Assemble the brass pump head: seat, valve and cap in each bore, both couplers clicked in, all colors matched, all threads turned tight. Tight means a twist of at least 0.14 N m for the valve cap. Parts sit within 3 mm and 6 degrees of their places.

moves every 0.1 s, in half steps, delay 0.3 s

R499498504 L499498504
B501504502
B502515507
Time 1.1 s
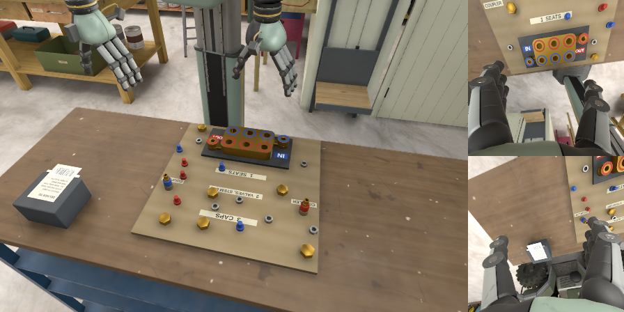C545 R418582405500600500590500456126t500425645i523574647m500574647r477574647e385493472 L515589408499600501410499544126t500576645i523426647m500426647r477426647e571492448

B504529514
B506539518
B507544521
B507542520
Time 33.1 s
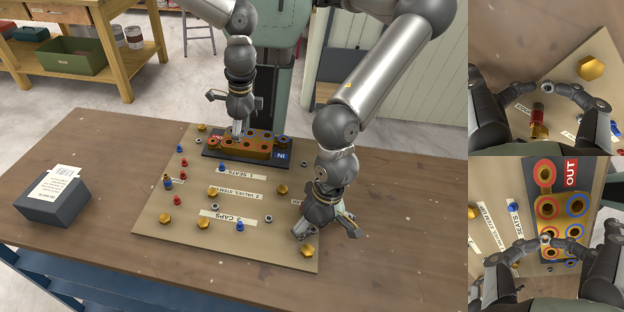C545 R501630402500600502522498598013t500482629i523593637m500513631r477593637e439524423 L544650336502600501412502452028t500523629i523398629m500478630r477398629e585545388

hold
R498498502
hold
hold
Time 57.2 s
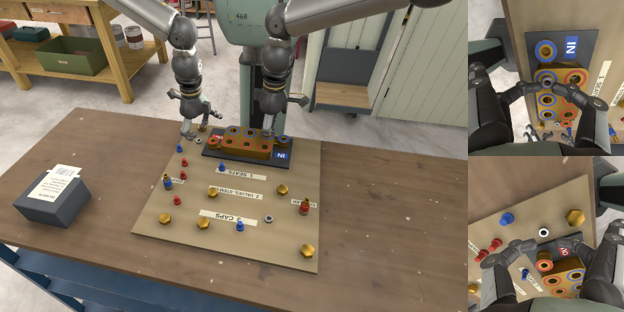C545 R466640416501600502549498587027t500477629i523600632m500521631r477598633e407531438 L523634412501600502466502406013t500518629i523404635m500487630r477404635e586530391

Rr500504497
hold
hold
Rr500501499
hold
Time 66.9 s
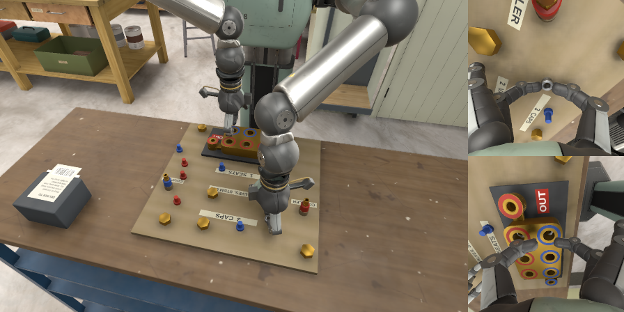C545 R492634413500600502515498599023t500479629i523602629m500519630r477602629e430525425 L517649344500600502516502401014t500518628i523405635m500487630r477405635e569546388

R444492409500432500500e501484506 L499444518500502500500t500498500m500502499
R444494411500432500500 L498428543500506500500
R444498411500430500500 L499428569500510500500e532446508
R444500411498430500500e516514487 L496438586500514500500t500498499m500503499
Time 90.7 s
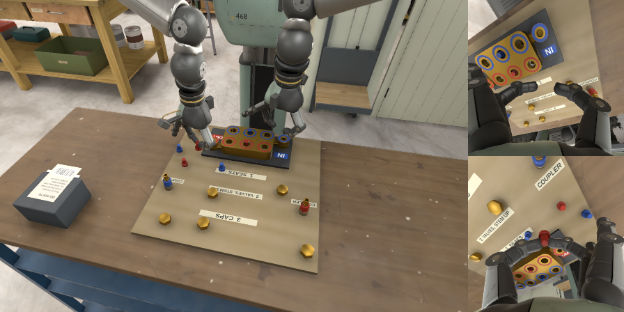C545 R475626392498600502435497576007t500485628i523584642m500510630r477578645e422526429 L530619389497600503581504441024t500521628i523399631m500480630r477397629e603523397

R527530525i500496502 L523526471498472500500
R510528510 L508522488498488498500
R501512504 L500510498
hold
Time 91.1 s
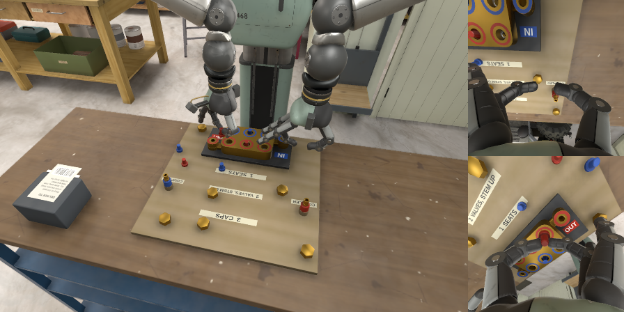C545 R488628403498600503442496581007t500485628i523582643m500510630r477578645e429526426 L540621376496600502597504477024t500521628i523399631m500480630r477397629e609525399

R499498504
hold
L500498502
hold
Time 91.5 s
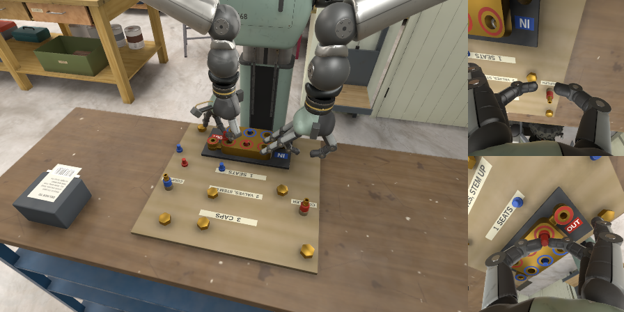C545 R489631404498600503442496581007t500485628i523578645m500510630r477578645e429528425 L541624375497600501598503480024t500521628i523399631m500480630r477397629e609526398

hold
hold
hold
hold
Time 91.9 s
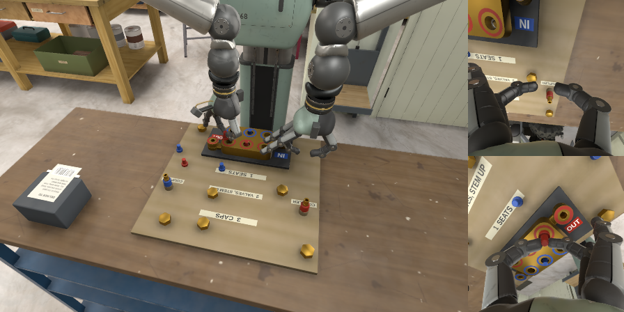C545 R489631404498600503442496581007t500485628i523578645m500510630r477578645e429528425 L541624375497600501598503480024t500521628i523399631m500480630r477397629e609526398

R498498502 L498496502
R496498503
L497498505
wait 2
L500498502
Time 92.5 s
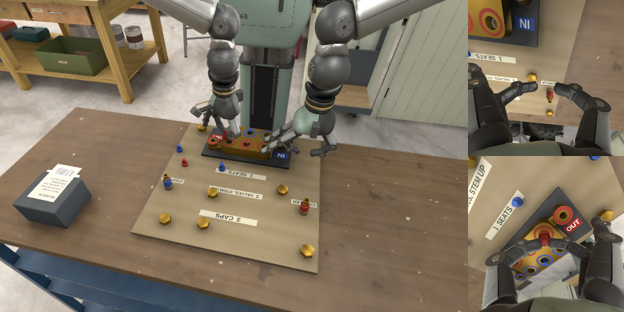C545 R489631404498600503442496581007t500485628i523578645m500510630r477578645e429528425 L541624375497600501598503480024t500521628i523399631m500480630r477397629e609526398

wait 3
R505508505
R512516508
R512516508
R507512507
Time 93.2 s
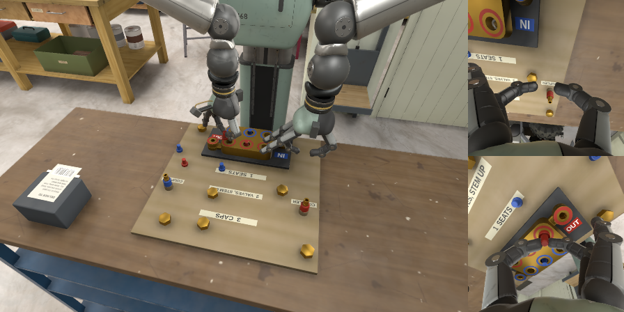C545 R489632404498600503442496581007t500485628i523578645m500510630r477578645e429528425 L541624375497600501598503480024t500521628i523399631m500480630r477397629e609526398

R503508506
R503508506
R501510504
R498512502
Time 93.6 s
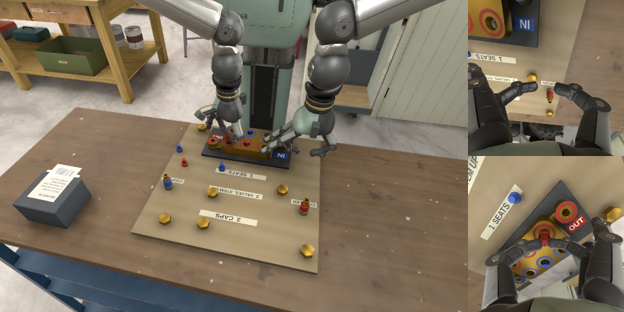C545 R491635405498600503442496581007t500485628i523578645m500510630r477578645e431530423 L541624375497600501598503480024t500521628i523399631m500480630r477397629e609526398

R498510500
R498508502
hold
hold
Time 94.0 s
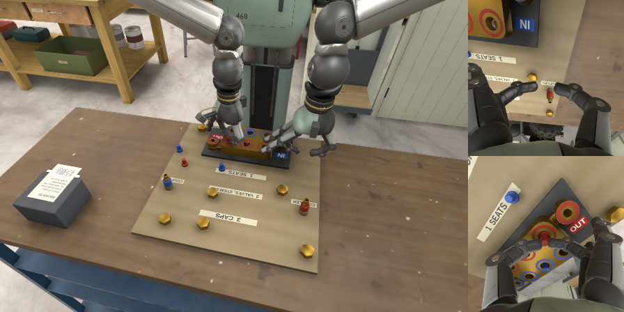C545 R491637405498600503442496581007t500485628i523578645m500510630r477578645e431532423 L541624375497600501598503480024t500521628i523399631m500480630r477397629e609526398

R500500502
hold
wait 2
Rt500502499m500496498
Rt500501500m500499500
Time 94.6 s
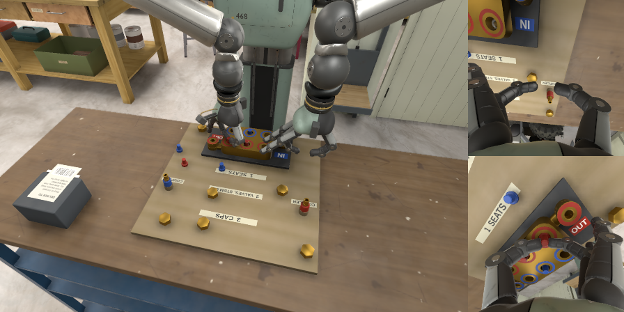C545 R491638405498600503442496581007t500485628i523578645m500510630r477578645e431533423 L541624375497600501598503480024t500521628i523399631m500480630r477397629e609526398

Rt500499500m500501500
Rt500499500
Rt500498499m500501499
Rt500498500i500502499m500501500r500502499
Rt500494500i500503499m500506500r500503499
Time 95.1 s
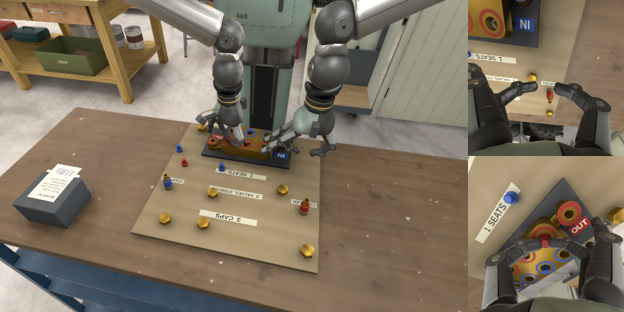C545 R491638405498600503442496581009t500485629i523578645m500511631r477578645e431533423 L541624375497600501598503480024t500521628i523399631m500480630r477397629e609526398

Rt500493500i500513493m500509500r500514493
Rt500495501i500514492m500507500r500517491
Rt500498501i500513492r500516490
Ri500510492r500511492
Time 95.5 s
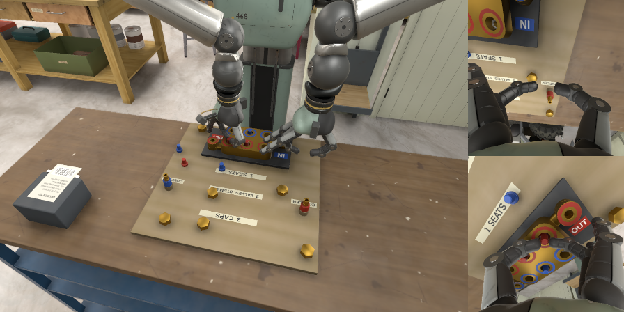C545 R491638405498600503442496581015t500481628i523581644m500514631r477580644e431533423 L541624375497600501598503480024t500521628i523399631m500480630r477397629e609526398

Ri500508493m500501500
Ri500507494r500507494
Ri500508493r500504496
Rr500504496
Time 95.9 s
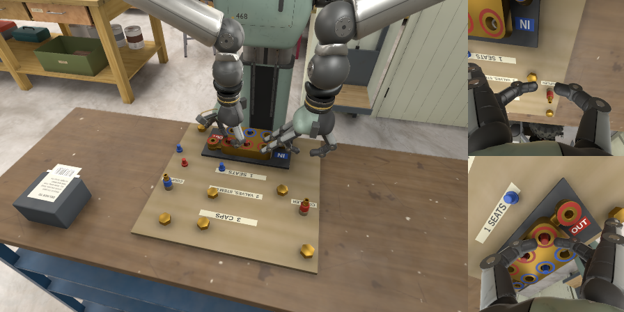C545 R491638405498600503442496581024t500478629i523596635m500519631r477597634e431533423 L541624375497600501598503480024t500521628i523399631m500480630r477397629e609526398

Ri500504496r500502498
R498494502
R498488502i500503497
R498476502 L489500504
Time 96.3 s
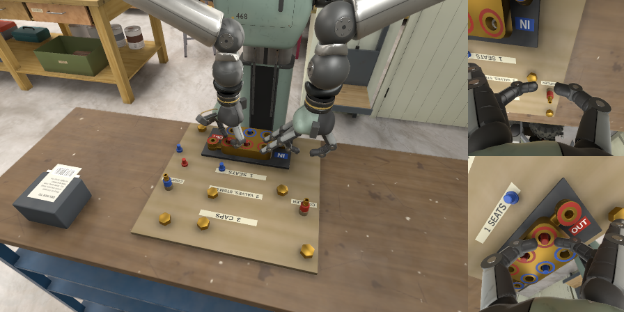C545 R491638405498600503442496581025t500478629i523601631m500520631r477601630e431533423 L541624375497600501598503480024t500521628i523399631m500480630r477397629e609526398

R496462503498502500500 L469502510
R478446504498508500500 L444506515
R449434508500518500500 L422510519
R423434511500528500500 L407512522e416506476
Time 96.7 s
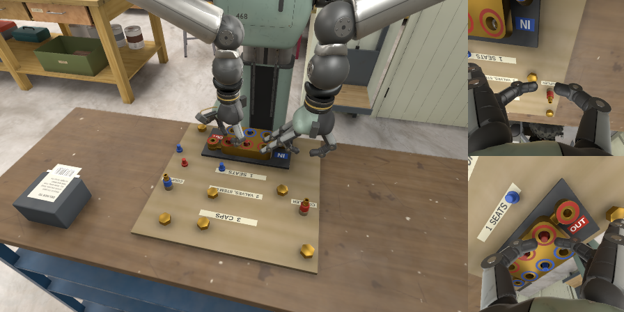C545 R491635405498600503442496581025t500478629i523600631m500520631r477603629e430529424 L539624375497600501598503480024t500521628i523399631m500480630r477397629e606526397

R407450514500532500500e424470560 L403512525e411506481
R401466517500536500500e429464567 L403514525e409510483
R403476515500536500500e434474568 L405516525500500502500e410516487
R403484515502536500500e433494564 L407518522e409520493
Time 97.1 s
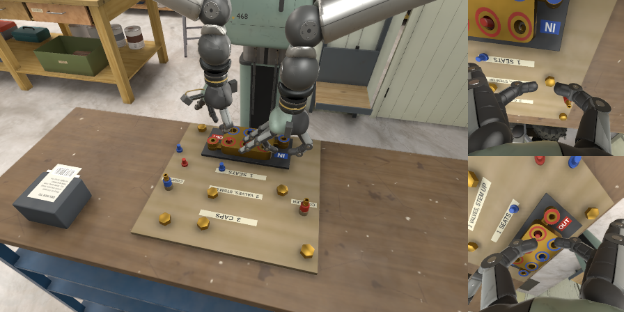C545 R479622406498600503455497589025t500478629i523600631m500520631r477603629e416522434 L522626379497600501598503480024t500521628i523399631m500480630r477397629e589527392

R403494515502536502500e435510562 L408524522e408522497
R407502514500536502500e442516558 L414526521
R417510512500532502500e451520550 L428528520
R439516510500524500500e466520535 L450530514
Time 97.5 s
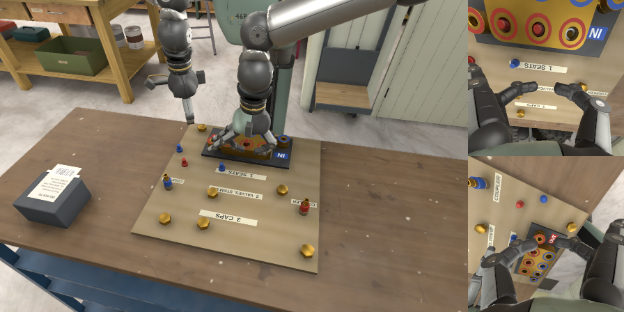C545 R458617410500600504481496598025t500478629i523600631m500520631r477603629e401520450 L501631384497600501598503480024t500521628i523399631m500480630r477397629e569531391

R469522506500514502500e480518514 L479530506
R490520502e492512500 L496522503
R500510500 L504510501
hold
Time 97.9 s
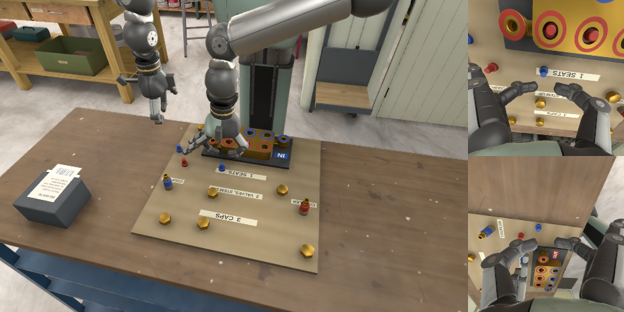C545 R441620412501600504502496600025t500478629i523600631m500520631r477603629e393524458 L487637387497600501598503480024t500521628i523399631m500480630r477397629e557536391

hold
hold
hold
hold
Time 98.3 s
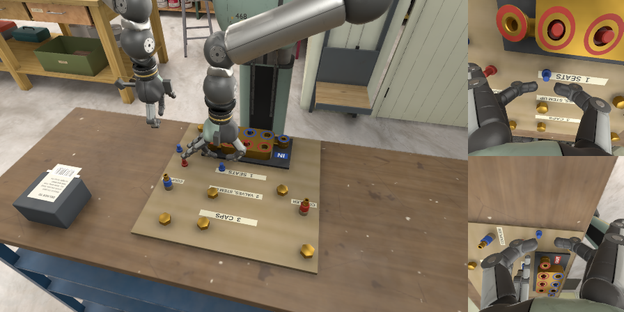C545 R441623412500600504503496600025t500478629i523600631m500520631r477603629e393524458 L487640387497600501598503480024t500521628i523399631m500480630r477397629e557536391

hold
hold
hold
R506498501 L504498501
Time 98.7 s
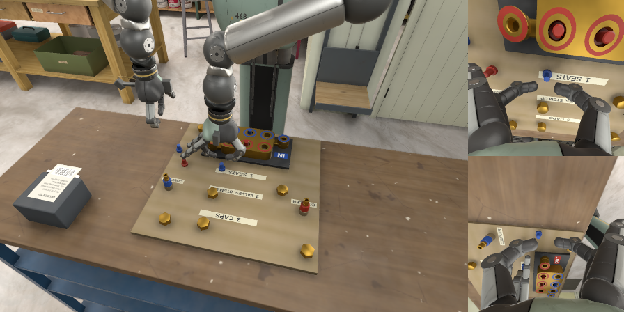C545 R440623412500600504503496600025t500478629i523600631m500520631r477603629e393524458 L487640387497600501598503480024t500521628i523399631m500480630r477397629e557536391

L506498501
hold
hold
hold
L500514500
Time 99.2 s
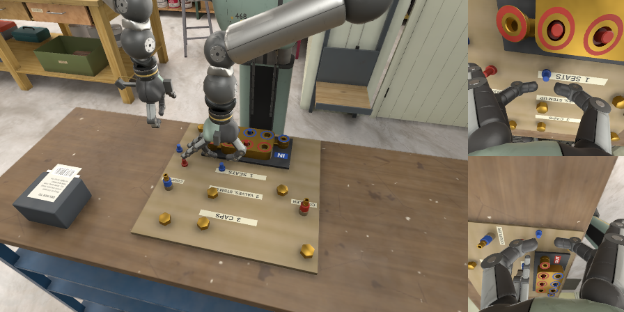C545 R441623412500600504503496600025t500478629i523600631m500520631r477603629e393524457 L487640387497600501598503480024t500521628i523399631m500480630r477397629e558536391

L498528498
L500530498
L500524498
L502518502
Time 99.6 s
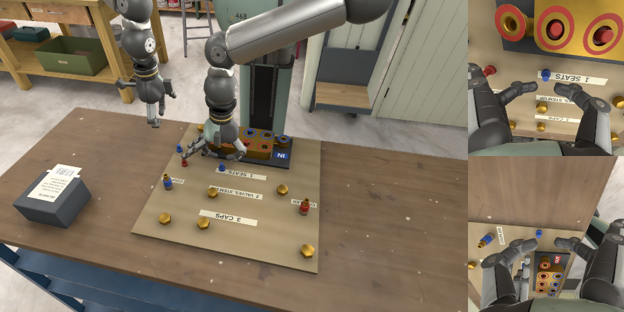C545 R441623412500600504503496600025t500478629i523600631m500520631r477603629e393524457 L487642387497600501598503480024t500521628i523399631m500480630r477397629e557539391

L502510502
L502502502
hold
hold
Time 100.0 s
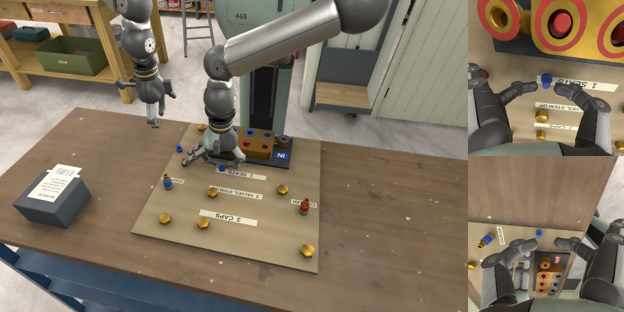C545 R441623412500600504503496600025t500478629i523600631m500520631r477603629e393524457 L487647387497600501598503480024t500521628i523399631m500480630r477397629e556541391

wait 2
L500498502
L499498504t500499500i500498498m500501500
Lt500495500m500505500
hold
Lm500505500
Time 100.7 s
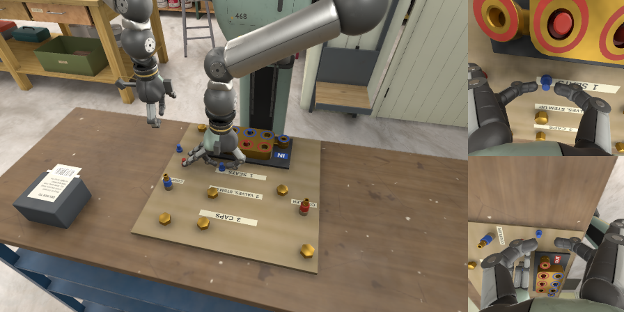C545 R441623412500600504503496600025t500478629i523600631m500520631r477603629e393524457 L486647387497600501598504480024t500521628i523399631m500480630r477397629e556542391

Lt500497500m500505500
Lt500497500m500505500
Lm500505500
Lt500497500m500505500
